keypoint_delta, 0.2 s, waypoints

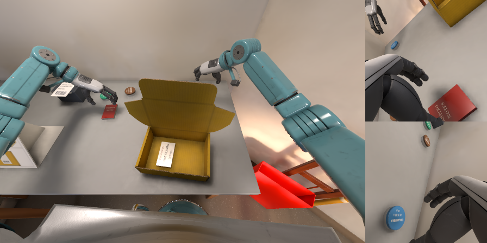R 119 388 511, 14 90 41, -95 0 31, 80, tips 15 0 124, 21 94 126, 4 94 125. L -363 437 414, 0 100 0, -100 0 -7, 79, tips 15 0 124, 21 -94 125, 4 -94 125. Base. Head 4 55. Camera 513, 0 82 57, 100 0 0

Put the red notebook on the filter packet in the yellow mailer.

R480536522505493512505493514t500500500i500500500m500500500 L500500500500500500500500500t500500500i500500500m500500500 B500500500
